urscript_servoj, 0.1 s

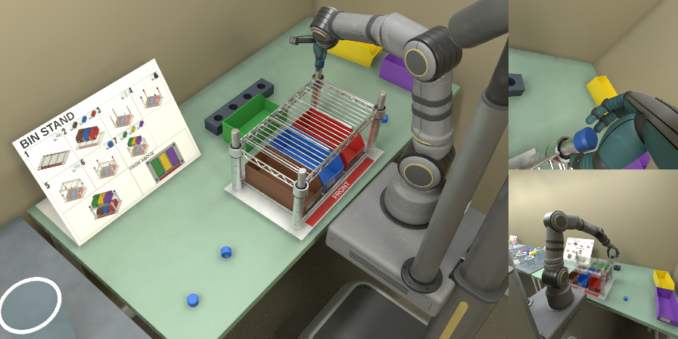R joints -11 6 -23 109 -35 45 68, 471 -158 226, 0 0 -100, 50 -87 0, 40, tips 13 13 104, 20 66 105, 3 66 105. Torso joints 580. Base. Camera -201 884 1146, 44 -51 -74, -75 -66 1
servoj([-0.1837, 0.0984, -0.4101, 1.8948, -0.6121, 0.7925, 1.1889])
rq_move(128)
set_thumb([0.013, 0.013, 0.104])
set_index([0.020, 0.066, 0.105])
set_middle([0.003, 0.066, 0.105])
set_torso([0.580])
set_base([0.000, 0.000, 0.0000])

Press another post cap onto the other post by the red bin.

servoj([-0.1848, 0.0910, -0.4095, 1.8868, -0.6137, 0.8036, 1.1845])
rq_move(119)
set_thumb([0.013, 0.012, 0.104])
set_index([0.018, 0.067, 0.105])
set_middle([0.003, 0.067, 0.105])
